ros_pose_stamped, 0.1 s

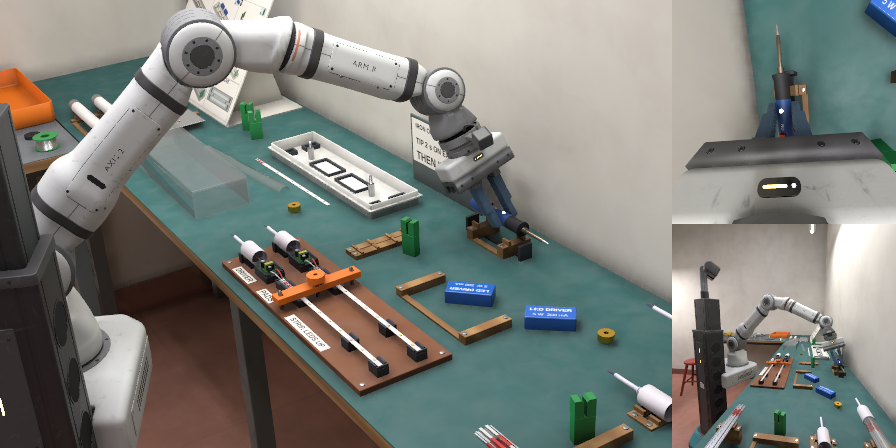R 143 -714 58, -18 -41 -90, -41 86 -31, 21. Base. Camera -1293 -430 761, 90 -1 -43, -5 -100 -8
pose: {position: {x: 0.1433, y: -0.7138, z: 0.0576}, orientation: {x: 0.190, y: -0.955, z: 0.186, w: 0.131}}
gripper: {position: 0.0209}
base: {forward: 0.0000, left: 0.0000, turn_left: 0.000}

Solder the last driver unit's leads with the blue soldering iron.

pose: {position: {x: 0.1429, y: -0.7095, z: 0.1065}, orientation: {x: 0.191, y: -0.956, z: 0.183, w: 0.128}}
gripper: {position: 0.0009}
base: {forward: -0.0001, left: 0.0000, turn_left: 0.000}
